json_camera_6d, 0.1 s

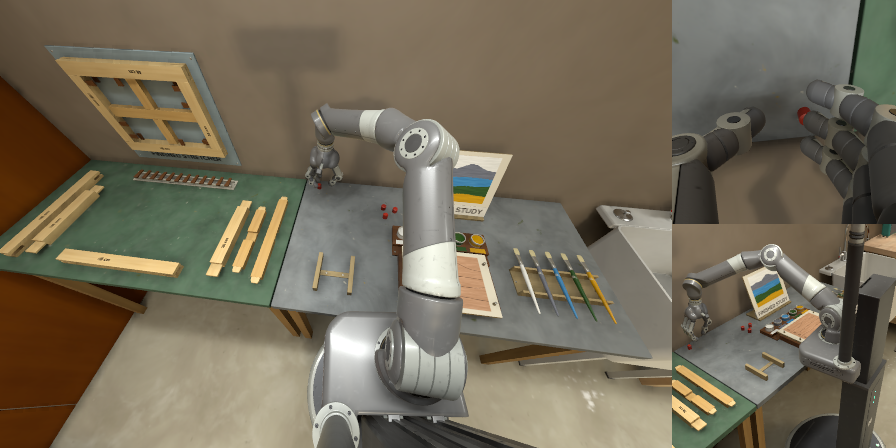R -51 -188 964, -7 53 85, -97 -25 8, 35, tips 0 -30 175, 30 28 178, 0 29 178, -30 29 178. Base. Camera 777, 0 -58 -81
{"arm": {"position": [-0.051, -0.188, 0.964], "rotation": [-0.252, 0.814, -0.524, -0.966, -0.248, 0.079], "gripper": 0.035, "thumb": [0.000, -0.030, 0.175], "index": [0.030, 0.028, 0.178], "middle": [0.000, 0.029, 0.178], "ring": [-0.030, 0.029, 0.178]}, "base": [0.000, 0.000, 0.000]}

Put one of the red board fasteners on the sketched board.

{"arm": {"position": [-0.072, -0.212, 0.997], "rotation": [-0.118, 0.853, -0.509, -0.991, -0.137, 0.001], "gripper": 0.035, "thumb": [0.000, -0.030, 0.176], "index": [0.030, 0.028, 0.178], "middle": [0.000, 0.029, 0.178], "ring": [-0.030, 0.029, 0.178]}, "base": [0.000, 0.000, 0.000]}
